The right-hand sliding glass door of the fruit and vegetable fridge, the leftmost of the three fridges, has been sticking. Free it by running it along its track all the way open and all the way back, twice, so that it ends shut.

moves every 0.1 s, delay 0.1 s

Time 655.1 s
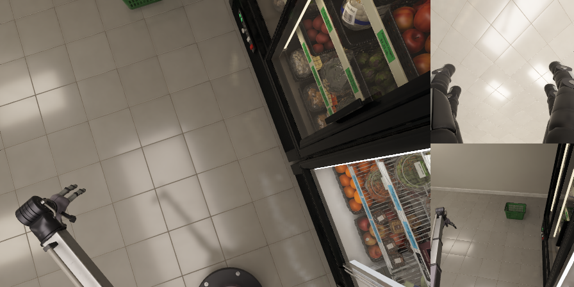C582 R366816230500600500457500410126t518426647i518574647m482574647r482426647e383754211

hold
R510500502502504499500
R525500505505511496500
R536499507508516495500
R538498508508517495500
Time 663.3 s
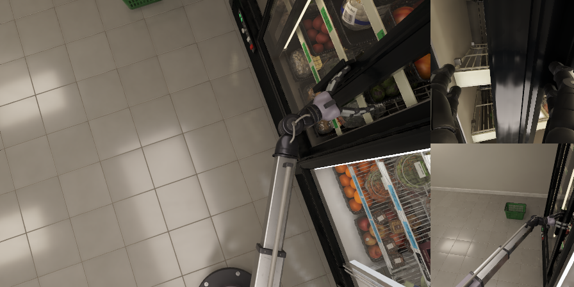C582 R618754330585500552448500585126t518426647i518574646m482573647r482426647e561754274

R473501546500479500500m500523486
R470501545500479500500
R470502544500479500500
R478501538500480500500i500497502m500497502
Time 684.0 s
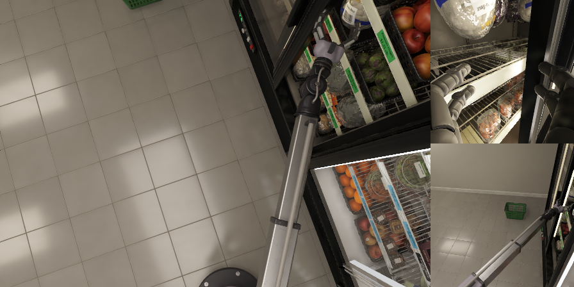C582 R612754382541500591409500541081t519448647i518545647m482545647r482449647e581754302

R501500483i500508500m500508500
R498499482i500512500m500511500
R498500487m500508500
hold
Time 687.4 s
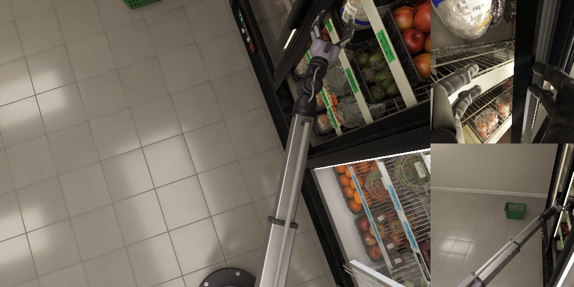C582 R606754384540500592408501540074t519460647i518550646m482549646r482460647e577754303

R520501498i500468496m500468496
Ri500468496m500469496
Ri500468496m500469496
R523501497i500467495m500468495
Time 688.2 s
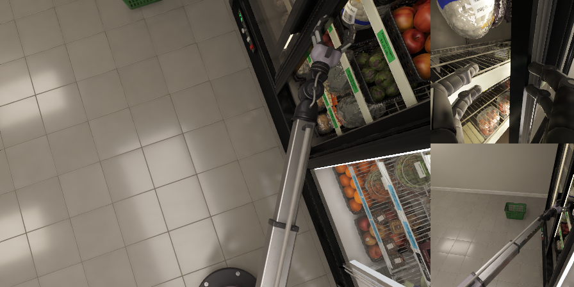C582 R606754380539500592408501539068t519460647i518543646m482543646r482460647e577754299

R517501492
Ri500477496m500479496
Ri500484498m500485499
Ri500489500m500490501
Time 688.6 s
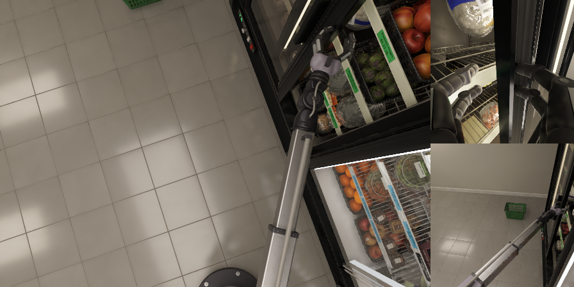C582 R605754373539500592408501539050t519460647i518525643m482525643r482460647e576754293

R520503507i500493501m500494502r500499500
R518503496500504500500t500494500i500501503m500502503r500494500
R515503488500503500500t500488500i500510504m500511504r500488500
R511502488t500484500i500517503m500518502r500484500
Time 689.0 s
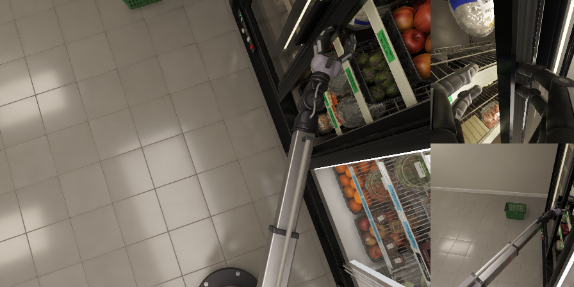C582 R607754371540500592408500540061t519456647i518533647m482533647r482457647e577754289

R506501491500503500500t500483500i500524502m500525501r500482500
R503501492500504500500t500485500i500531499m500531498r500482500
R504500488500506500500t500485500i500528497m500527497r500482499
R506499483500508500500t500491500i500517497m500516497
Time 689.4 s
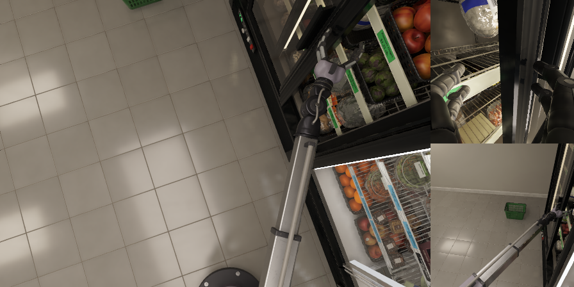C582 R610755366543500590410500543112t519435647i518563649m482564649r482434647e576754286

R508500480500510500500t500492499i500506498
R509500477500512500500i500501499r500499500
R509500472500513500500t500499500
R509500467500514500500
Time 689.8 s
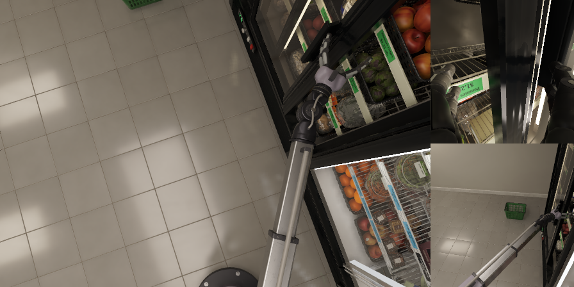C582 R614754357557500582418500557126t519425646i518573647m482574646r482426646e572754281

R509500464500514500500
R507501466500513500500
R506501466500513500500
R504500465500514500500i500502499
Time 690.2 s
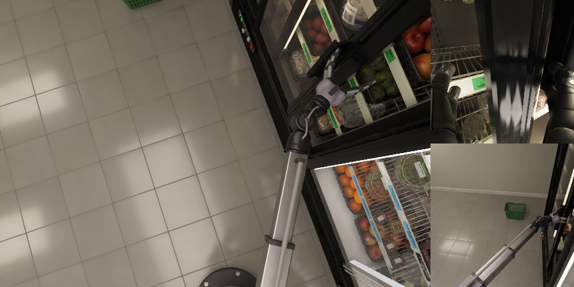C582 R618754341571500570430500571126t519426647i518573647m482573647r482426646e568754272

R503500464500515500500
R501500464500517500500
R500500465500519500500i500502500m500502499
R499500466500520500500
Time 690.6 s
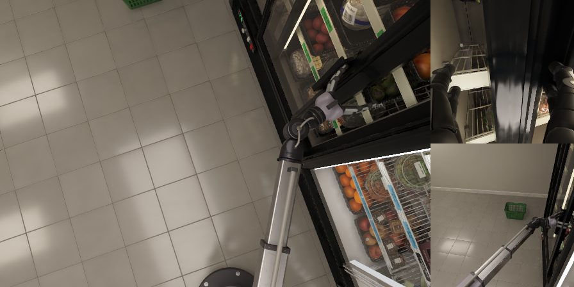C582 R619754324585500552448500585126t519426647i518573647m482573647r482426646e561754268

R499501466500519500500m500503499
R502501464500516500500i500503499
R505500462500513500500
R508500463500509500500i500501500
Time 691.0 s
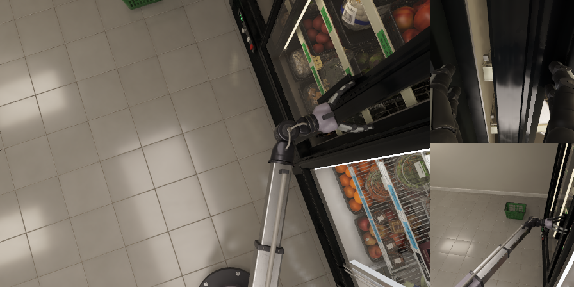C582 R620754309595500530470500595126t519426647i518575647m482575646r482426646e557754265

R509500466500506500500i500499500m500500501
R508500471500504500500m500499500
R507500477
R505500484500501500500i500504498m500504498
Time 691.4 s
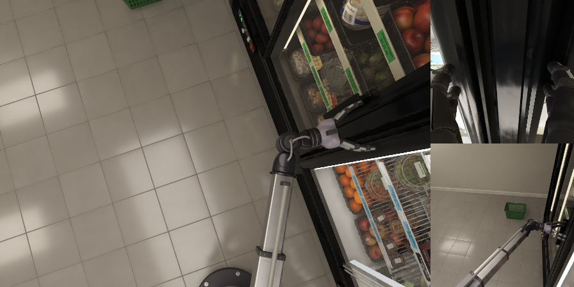C582 R623754294598500522478500598126t519426647i518569648m482569649r482426646e559754255

R504501489
Ri500501499m500501499
R501500498
hold
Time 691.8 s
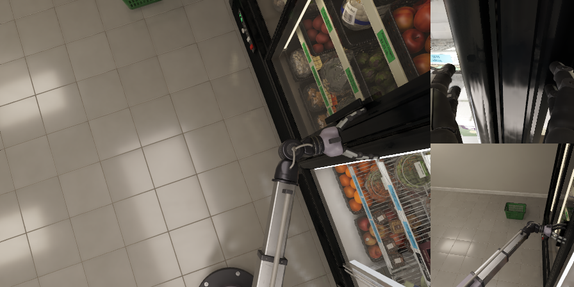C582 R625754290598500521479500598126t519426647i518574646m482574646r482426646e560754252

hold
R487500494500499500500
R473500489500498500500
R459500487500498500500
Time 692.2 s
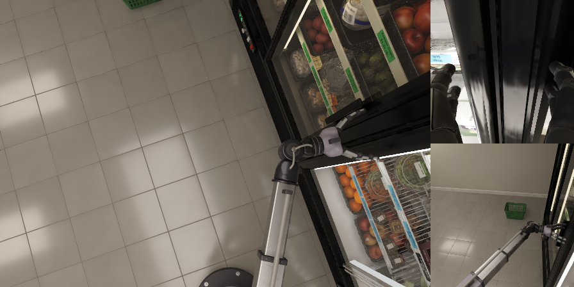C582 R621755289597500522478500597126t519426647i518574646m482574646r482426646e555754249

R452500489500498500500
R448500491
R450500492
R468500495
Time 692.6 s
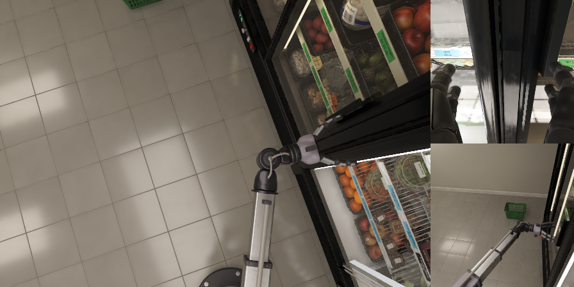C582 R601754284597500525475500597126t519426647i518574646m482574646r482426646e536754243

hold
hold
hold
hold
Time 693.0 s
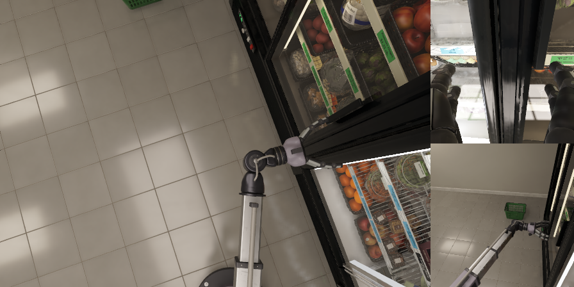C582 R596754283597500524476500597126t519426647i518574646m482574646r482426646e534754243

R500500500
hold
hold
hold
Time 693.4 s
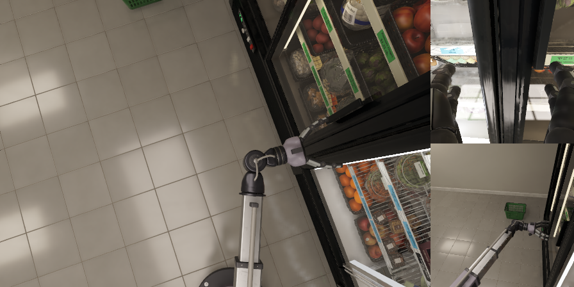C582 R596754283597500524476500597126t519426647i518574646m482574646r482426646e534754243

hold
hold
hold
hold
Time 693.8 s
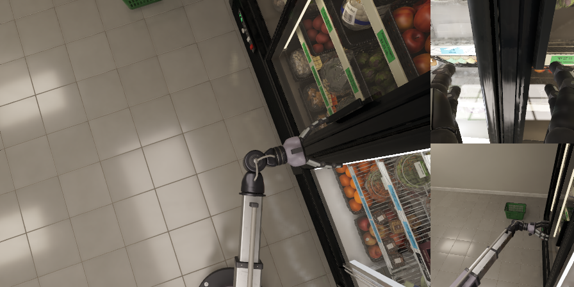C582 R596754283597500524476500597126t519426647i518574646m482574646r482426646e534754243

done
